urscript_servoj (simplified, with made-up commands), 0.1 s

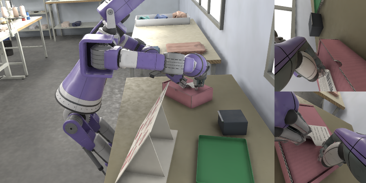R joints 110 11 -108 69 113 -38 -27, 539 91 872, -7 0 -100, 27 96 -2, 0, tips 20 63 105, 21 43 64, 6 40 64, -10 38 59. L joints 68 55 -74 132 4 -56 8, 475 117 898, 67 27 -69, -41 91 -4, 0, tips 13 -36 123, 19 -45 124, 7 -45 63, -10 -43 56. Torso joints 438. Base. Camera 246 -1370 1579, -3 90 -43, 100 1 -5
right: servoj([1.9173, 0.1984, -1.8929, 1.2014, 1.9673, -0.6588, -0.4798])
right: rq_move(255)
right: set_thumb([0.020, 0.063, 0.105])
right: set_index([0.021, 0.043, 0.064])
right: set_middle([0.006, 0.040, 0.064])
right: set_ring([-0.010, 0.038, 0.059])
left: servoj([1.1789, 0.9593, -1.2828, 2.2954, 0.0717, -0.9847, 0.1409])
left: rq_move(255)
left: set_thumb([0.013, -0.036, 0.123])
left: set_index([0.019, -0.045, 0.124])
left: set_middle([0.007, -0.045, 0.063])
left: set_ring([-0.010, -0.043, 0.056])
set_torso([0.438])
set_base([0.000, 0.000, 0.0000])

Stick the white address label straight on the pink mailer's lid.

right: servoj([1.9014, 0.1782, -1.9100, 1.1732, 1.9589, -0.6668, -0.4834])
right: set_thumb([0.017, 0.052, 0.113])
right: set_index([0.021, 0.042, 0.064])
right: set_middle([0.006, 0.039, 0.065])
left: servoj([1.1822, 0.9608, -1.2818, 2.2863, 0.0787, -0.9750, 0.1384])
left: set_thumb([0.017, -0.046, 0.120])
left: set_index([0.020, -0.035, 0.120])
left: set_middle([0.007, -0.045, 0.062])
set_base([0.000, 0.000, 0.0003])
